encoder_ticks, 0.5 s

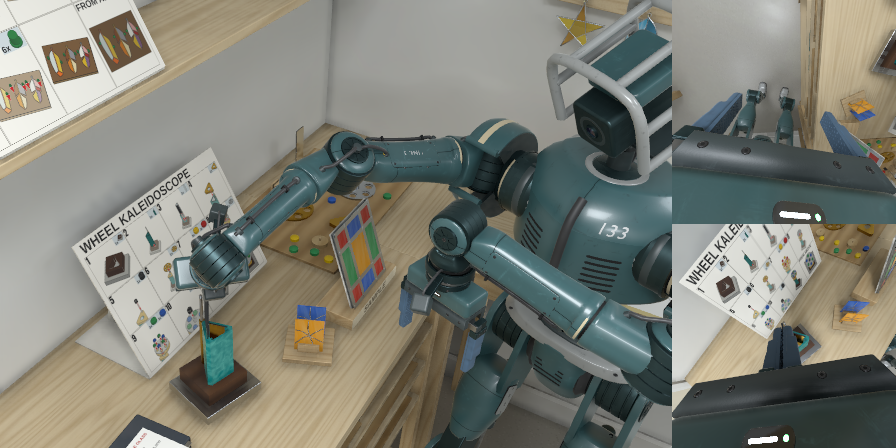R joints 105 20 -124 39 87 -112 126, 568 -395 305, -32 -61 -73, -88 47 0, 1. L joints 103 8 -80 87 -78 102 -99, 415 -31 341, 0 0 -100, 0 -100 0, 110. Torso joints 454. Base. Camera 1119 415 1145, -58 -55 -60, -72 69 6
3246,2277,638,2495,3038,775,3483,1,3219,2144,1137,3039,1166,3211,923,110,454,0,0,2048

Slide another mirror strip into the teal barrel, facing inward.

3228,2253,640,2447,3033,780,3463,0,3219,2143,1137,3039,1166,3211,923,110,454,0,0,2048
